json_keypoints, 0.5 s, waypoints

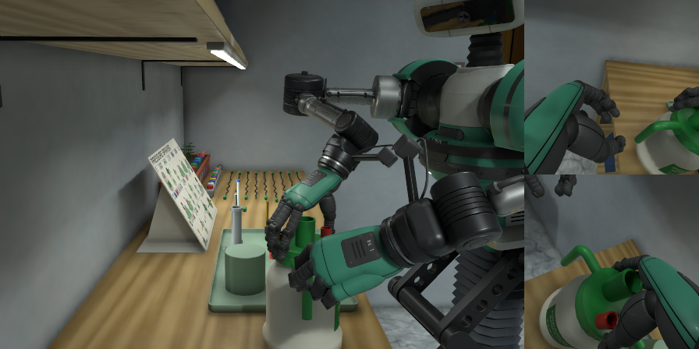R 405 100 185, 2 -3 -100, 94 33 1, 96, tips 1 -9 121, 25 106 124, 6 107 125, -11 104 121, -28 99 105. L 433 283 212, -4 -73 -69, -100 -1 7, 27, tips 15 -26 124, 24 -68 125, 6 -68 125, -10 -41 66, -21 -39 60. Base. Camera 622 859 474, -17 -96 -20, -98 17 1
{"right": {"points": [403.5, 103.2, 305.3, 350.7, 81.1, 184.9, 460.2, 119.4, 185.8], "thumb": [0.7, -9.2, 121.3], "index": [24.6, 106.2, 123.6], "middle": [6.4, 107.2, 124.7], "ring": [-11.4, 104.2, 120.7], "little": [-28.0, 99.2, 105.1]}, "left": {"points": [437.6, 370.5, 294.1, 409.5, 283.2, 213.2, 456.7, 283.8, 210.0], "thumb": [15.1, -25.6, 124.2], "index": [23.6, -67.7, 125.2], "middle": [5.9, -68.1, 124.7], "ring": [-10.2, -40.5, 66.2], "little": [-21.0, -39.1, 59.6]}, "base": [0.0, 0.0, 0.000]}

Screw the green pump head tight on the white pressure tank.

{"right": {"points": [407.3, 99.2, 311.9, 350.6, 79.8, 192.9, 460.9, 115.6, 191.0], "thumb": [0.3, -10.4, 120.9], "index": [24.9, 108.2, 122.1], "middle": [6.6, 109.7, 123.0], "ring": [-11.6, 105.5, 120.7], "little": [-28.1, 100.1, 105.0]}, "left": {"points": [439.2, 370.5, 293.7, 411.0, 283.2, 212.8, 458.1, 283.8, 209.6], "thumb": [15.3, -25.8, 123.8], "index": [23.6, -67.9, 125.3], "middle": [5.9, -68.3, 124.7], "ring": [-10.3, -40.8, 66.2], "little": [-20.4, -39.2, 59.4]}, "base": [0.0, 0.2, 0.000]}
